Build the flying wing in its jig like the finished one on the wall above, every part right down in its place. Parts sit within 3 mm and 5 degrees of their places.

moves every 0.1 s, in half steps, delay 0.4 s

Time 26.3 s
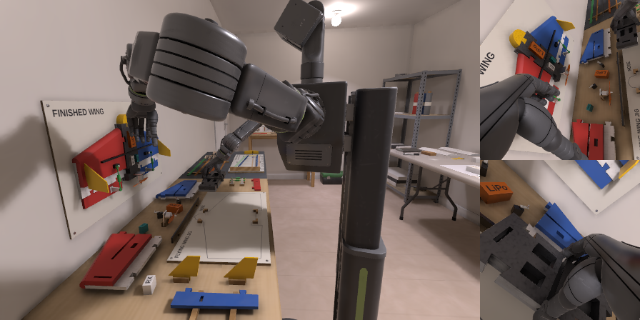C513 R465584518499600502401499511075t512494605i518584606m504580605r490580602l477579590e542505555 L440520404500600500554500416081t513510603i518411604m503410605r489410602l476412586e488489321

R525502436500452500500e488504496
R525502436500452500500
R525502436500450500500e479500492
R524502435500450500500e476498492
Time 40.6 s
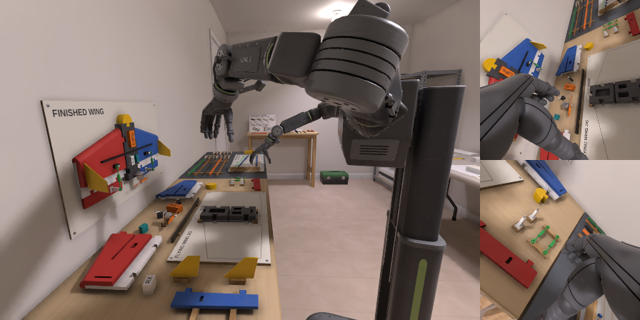C513 R529580579500600500400500501081t513486602i517592602m504593604r490593601l476592583e618506567 L488519412500600500554500416081t513510603i518411604m503410605r489410602l476412586e536489328

hold
hold
hold
hold
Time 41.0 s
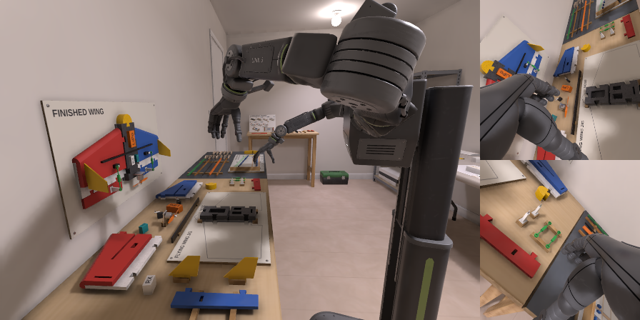C513 R531580579501600500400501501081t513486602i517592602m504593604r490593601l476592583e621506567 L491520413500600500554500416081t513510603i518411604m503410605r489410602l476412586e540489329

hold
hold
hold
hold
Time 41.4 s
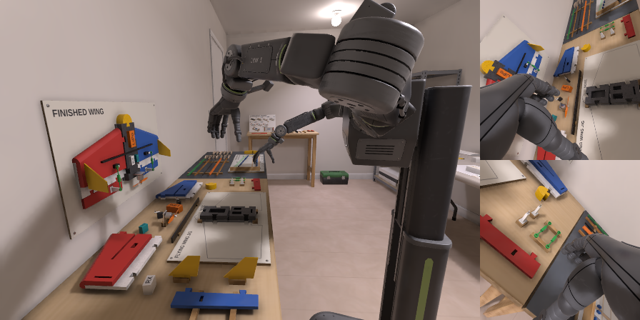C513 R532579579500600500400500501081t513486602i517592602m504593604r490593601l476592583e622506567 L491519413500600500554500416081t513510603i518411604m503410605r489410602l476412586e540489329

hold
Lr500503501
Li501500500m501500500r500520500l501510505
Li502500500r501549484l504536503
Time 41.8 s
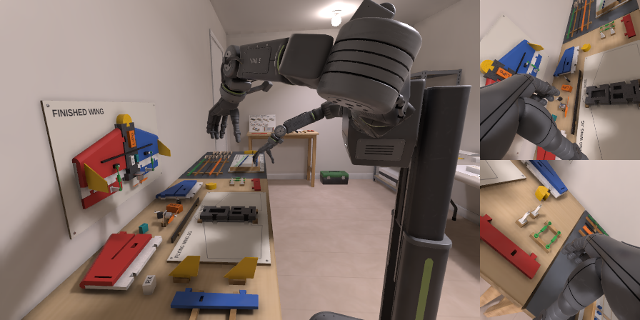C513 R531580579501600500400501501081t513486602i517592602m504593604r490593601l476592583e621506567 L491520413500600500554500416081t513510603i518411604m503410605r489410602l476412586e540489329

Lm502500500r502552462l506553484
Lr502535457l505544462
hold
hold
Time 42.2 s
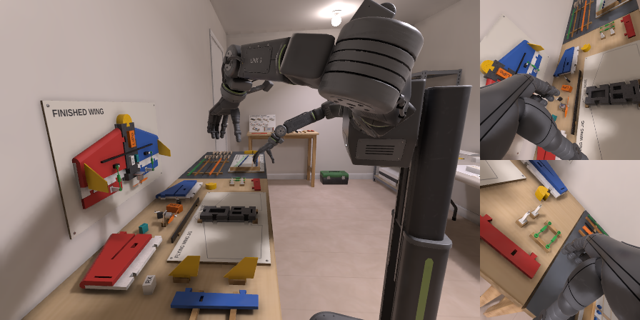C513 R532580579501600500400501501081t513486602i517592602m504593604r490593601l476592583e621506567 L491520413500600500554500416081t513510603i518411604m503410605r489415603l476414587e540489329

hold
L494510488500504500500t500497501i500507501m500504500r500499496l500499496
L485524476500508500500t500491501i500512501m500510500
L471546456500514500500t500489501i500514501m500512500
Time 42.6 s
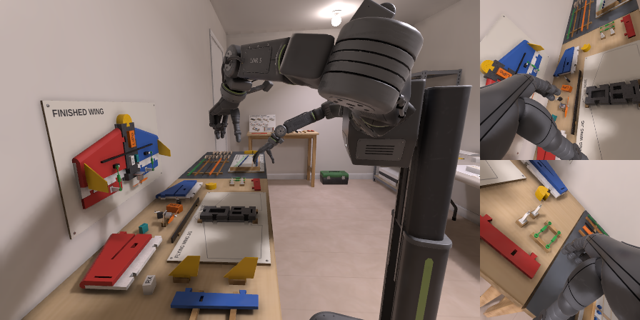C513 R532580579501600500400501501081t513486602i517592602m504593604r490593601l476592583e622506567 L491520413500600500554500416081t513510603i520411604m505410605r491467562l482468558e540489329

L460566437500518500500t500488500i500512500m500512500
L452582424500524500500t500489500i500504500m500512500
L451592416500528500500t500495500i500504500m500505500
L454596411499528502500t500494500i500503500m500505500
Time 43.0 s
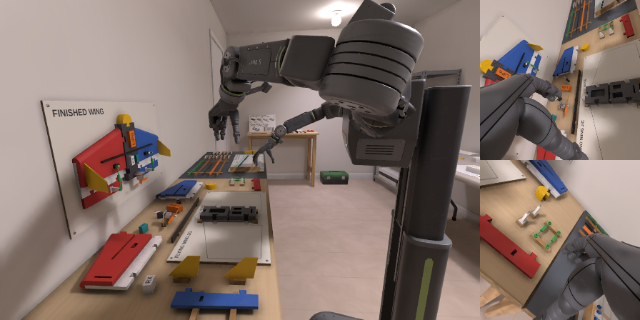C513 R532580580501600500400501501081t513486602i517592602m504593604r490593601l476592583e622506567 L490521411500600500553500415079t513508604i520418605m505414605r492466556l482467551e540490328

L461598408500530503500t500490500i500505500l500500499
L470602407499530502500t500498500i500501500l501500500
L478602406499532502500t500492499i500504499m500505499l500500499
L488604406499532502500t500502500i500499500m500501500l500500501
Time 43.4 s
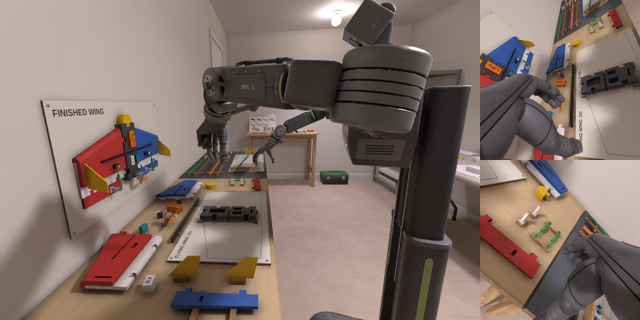C513 R532580579501600500400501501081t513486602i517592602m504593604r490593601l476592583e622506567 L483533400501600500542500409053t513494605i520428605m505428605r492466555l482467550e542497326

L498604406499532502500l500501500
L510604407499532502500i500498500l500500501
L520604410499532502500t500502500m500499500
L529602414499530502500
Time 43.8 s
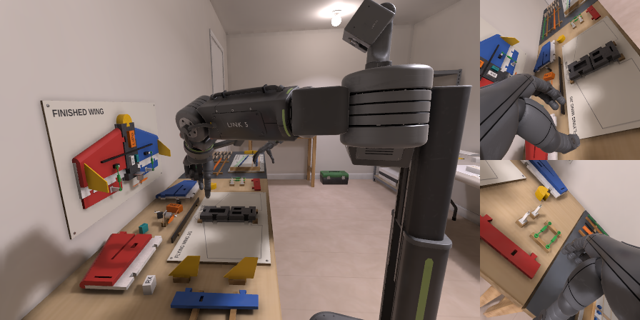C513 R532580579501600500400501501081t513486602i517592602m504593604r490593601l476592583e622506567 L477550385501600500526500403045t513489604i520431605m505431605r492466555l482467550e543501325

L534600421499528502500
L532596437499522502500l500500499
Re497498500 L525590456499516502500e486522509
L516572475
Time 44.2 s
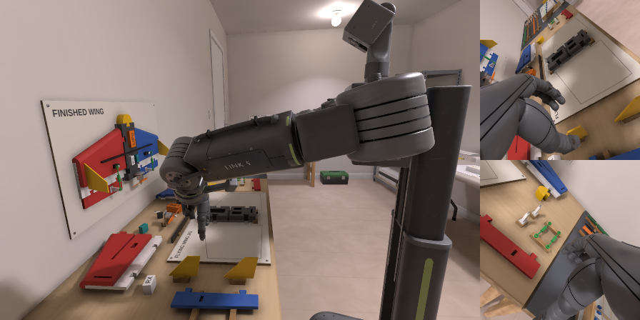C513 R532580579501600500400501501081t513486602i517592602m504593604r490593601l476592583e622506567 L477568370500600500507500400046t513490605i520431605m505431605r492466555l482467551e544504324

L510554487
L504532495
hold
hold
